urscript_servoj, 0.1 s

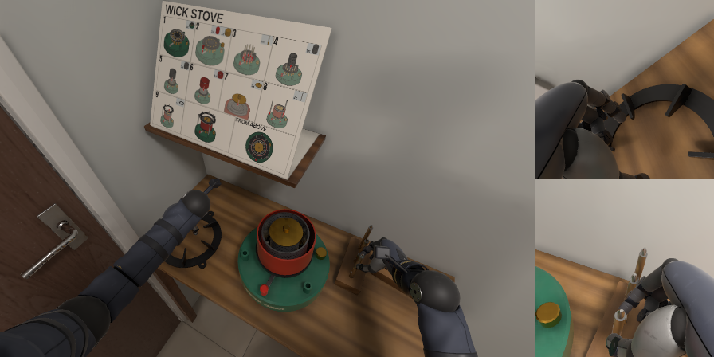R joints -8 12 -4 116 16 -62 36, 478 -173 144, 14 46 -88, 96 -30 0, 12, tips 15 27 124, 15 66 125, 7 44 74, -10 40 66, -21 39 60. L joints 20 25 -26 81 -7 -91 91, 535 356 70, 0 0 -100, -31 -95 0, 41, tips 15 -9 125, 15 -86 126, 6 -44 74, -10 -40 66, -21 -39 60. Torso joints 828. Base. Camera 129 14 770, 68 12 -72, 18 -98 0
servoj([-0.1309, 0.2015, -0.0784, 2.0254, 0.2780, -1.0784, 0.6272]) # right
rq_move(223) # right
set_thumb([0.015, 0.027, 0.124]) # right
set_index([0.015, 0.066, 0.125]) # right
set_middle([0.007, 0.044, 0.074]) # right
set_ring([-0.010, 0.040, 0.066]) # right
set_little([-0.021, 0.039, 0.060]) # right
servoj([0.3524, 0.4323, -0.4549, 1.4201, -0.1137, -1.5847, 1.5837]) # left
rq_move(146) # left
set_thumb([0.015, -0.009, 0.125]) # left
set_index([0.015, -0.086, 0.126]) # left
set_middle([0.006, -0.044, 0.074]) # left
set_ring([-0.010, -0.040, 0.066]) # left
set_little([-0.021, -0.039, 0.060]) # left
set_torso([0.828])
set_base([0.000, 0.000, 0.0000])

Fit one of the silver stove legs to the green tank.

rq_move(238) # right
set_thumb([0.015, 0.031, 0.125]) # right
set_index([0.015, 0.062, 0.126]) # right
set_middle([0.006, 0.043, 0.074]) # right
rq_move(144) # left
set_thumb([0.015, -0.008, 0.125]) # left
set_base([0.000, 0.000, -0.0003])
